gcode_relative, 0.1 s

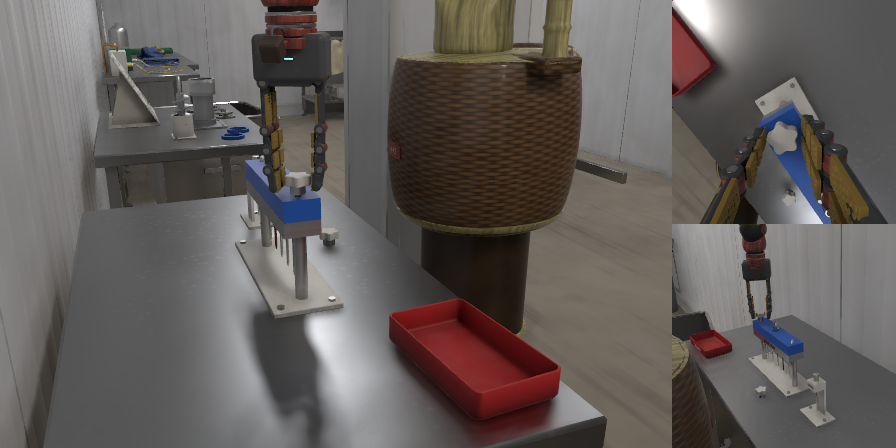R 505 398 188, 0 0 -100, 89 -45 0, 40. Camera 689 1180 389, -28 -91 -32, -96 30 -2

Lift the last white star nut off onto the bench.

G91 G1 X-0.6 Y0.2 Z0.0 A0.0 B0.0 C0.0 S21.6
